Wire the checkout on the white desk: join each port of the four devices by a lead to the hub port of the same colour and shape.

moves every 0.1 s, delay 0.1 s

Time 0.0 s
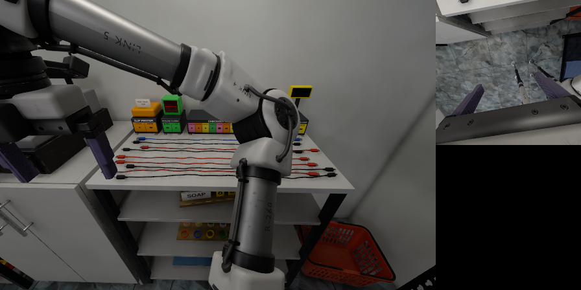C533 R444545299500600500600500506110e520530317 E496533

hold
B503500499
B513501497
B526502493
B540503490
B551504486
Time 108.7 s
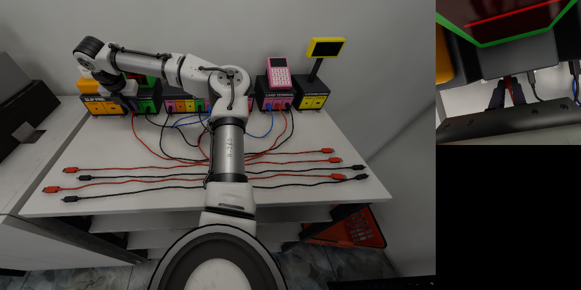C549 R421598382499595530600499504016e506551335 E500549

R500500498
hold
hold
R500500499499500500513
hold
hold
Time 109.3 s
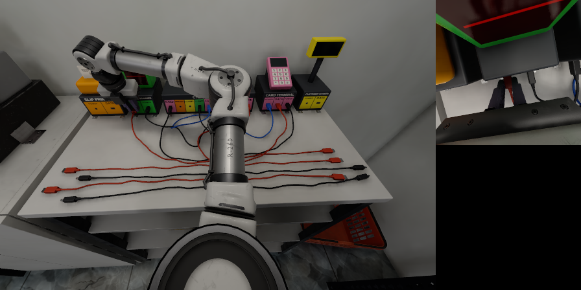C549 R421598382499595530600499504016e506551335 E500549

R500500498500500500500
hold
hold
hold
hold
R501490493500503500500
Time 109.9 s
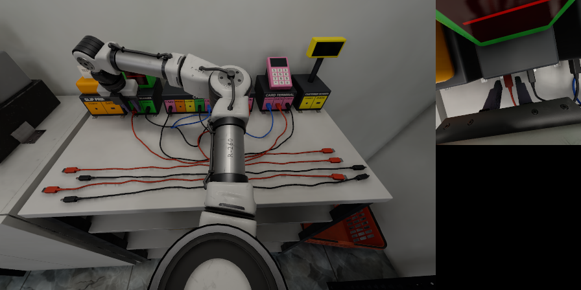C549 R421598381499595530600500504029e507551335 E500549

R504481485500507500500
R515473477500512500500e511480492
R529475475500515500500e523479490
R544482479500515500500e536483488
R553493484499514500500e544491487
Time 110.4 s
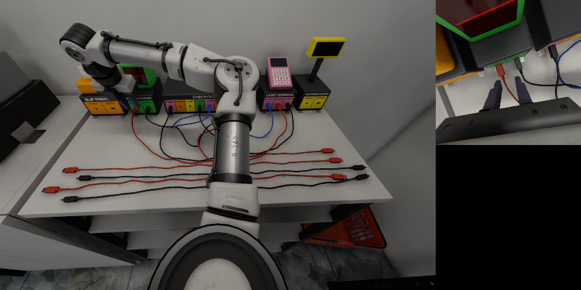C549 R427589374503595530599500490029e511544333 E500549

R558499488499513500500e548495485
R558500489499513500500e548496483
R558499489500513500500e547497480
R559500489500513499500e546499478
R559500489499513499500e544499475
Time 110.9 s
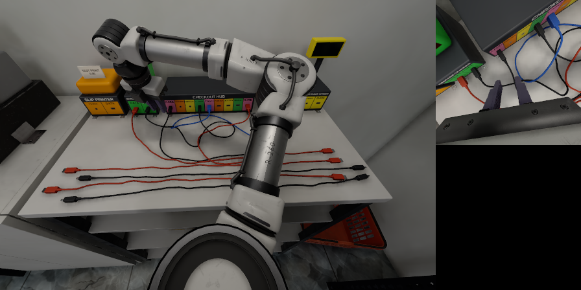C549 R457587366510595528594500465029e539541322 E500549

R558500489499513500500e543500473
R558500488500513500500e542501470
R558499488500513500500e540502468
R558499488499513499500e537502466
R557499489499513499500e535503465
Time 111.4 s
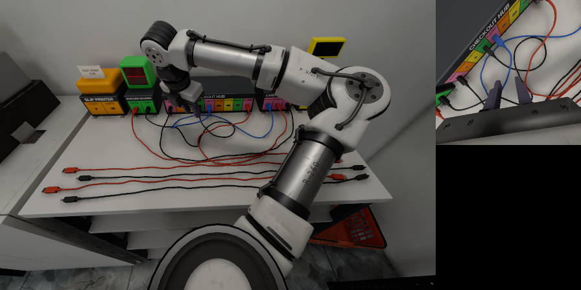C549 R483587361515596525585500447029e556541310 E500549

R557500489500513499500e533505464
R557500488500513500500e532506461
R558500488500513500500e529506460
R558499488499513500500e526506460
R557499488499513500500e523507460
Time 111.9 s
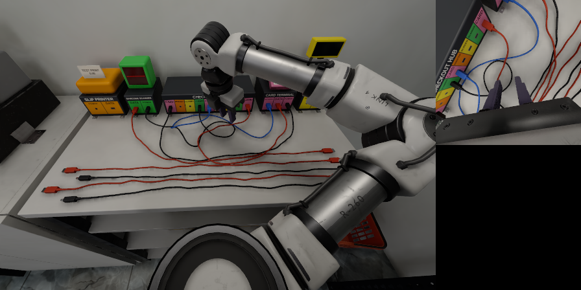C549 R512586355521596521571500429029e573544291 E500549

R557499488500513499500e519507461
R558499488500513499500e517507461
R558499488500512499500e514507463
R557499488500513500500e512507464
R557499489500513500500e509505466
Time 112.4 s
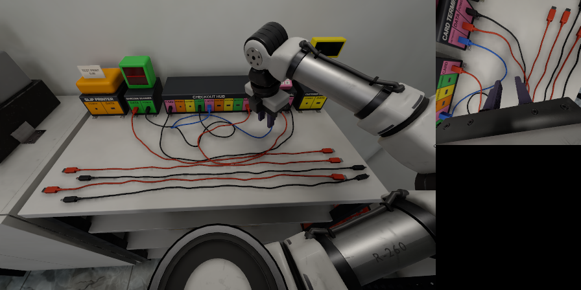C549 R544586348525596515552500415029e584549268 E500549

R557500489500513500500e507503467
R557502488500513500500e502493466
R556507487500515500500e500491469
R554512487500516499500e501498475
R550519488500517499500e503508482
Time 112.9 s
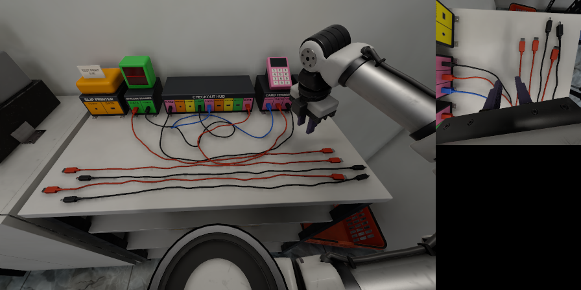C549 R572588342528596508529500404029e586548252 E500549

R546523489500516500500e504512486
R535521491500513500500e503510490
R523517494500510500500
R511510497
hold
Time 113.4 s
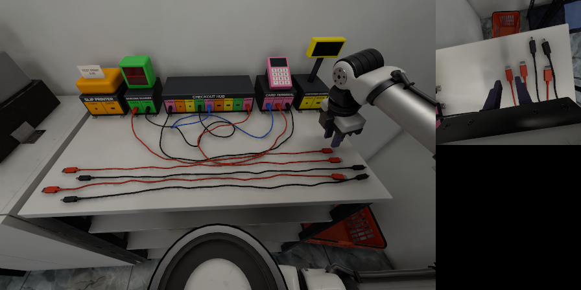C549 R590597337529596502507500400029e587552248 E500549

hold
hold
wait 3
R500510501
R500520502
R500524502
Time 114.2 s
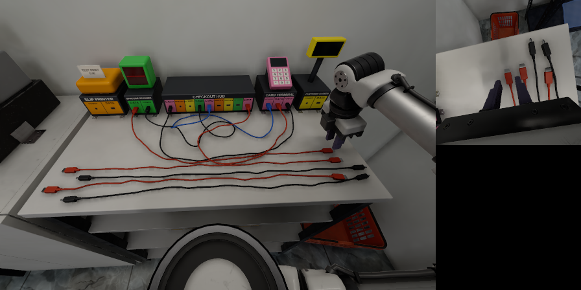C549 R591598337529596502507500400029e587553248 E500549

R500519501
R500510500
R500504500
hold
R500500500500500500471
